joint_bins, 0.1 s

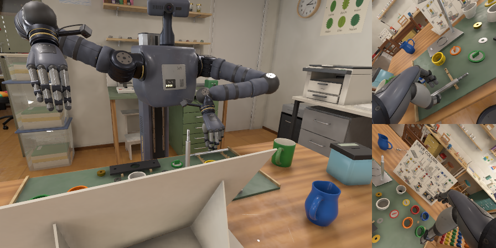R joints 43 121 -36 118 109 -53 10, 386 -473 300, 0 0 -100, 100 0 0, 96, tips 15 -12 123, 21 106 124, 4 106 125, -13 107 122, -28 104 102. L joints 78 27 -109 138 29 -91 104, 354 34 52, 1 0 -100, -98 22 -1, 24, tips 15 -27 124, 24 -67 125, 7 -66 125, -10 -40 66, -22 -39 59. Torso joints 592. Base. Camera 977 -500 411, -79 53 -31, 55 84 2

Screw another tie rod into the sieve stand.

128 128 128 128 128 128 128 255 128 128 128 128 128 128 128 128 128 128 128 128 128 128 128 127 128 127 127 128 128 128 64 128 128 128 128 128 128 128 128 128 128 128 128 128 128 128 128 128 128 128
